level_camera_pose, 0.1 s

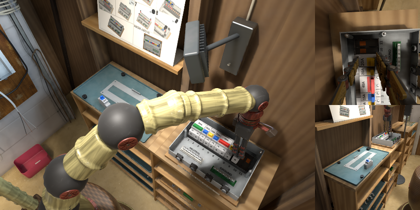R 321 802 406, 12 99 -10, -62 0 -78, 43. Base. Camera 919, -1 79 61, 100 1 0
R580700352512599490438500422043 B500500500

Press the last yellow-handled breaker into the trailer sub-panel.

R580700352512599490438500422033
